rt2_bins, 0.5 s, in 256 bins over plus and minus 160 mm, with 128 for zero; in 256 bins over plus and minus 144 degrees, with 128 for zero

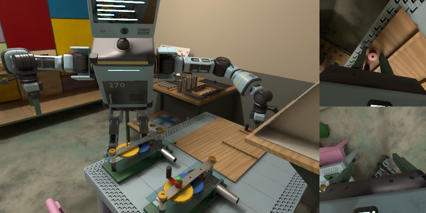R 393 -389 932, 1 0 -100, -81 -58 -1, 110. L 337 738 742, 0 0 -100, 89 -45 0, 38. Base. Camera 1263 96 1308, -91 9 -40, 9 100 2

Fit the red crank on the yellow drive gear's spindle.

0 128 128 128 128 128 128 0 128 128 131 128 128 128 219 128 128 128
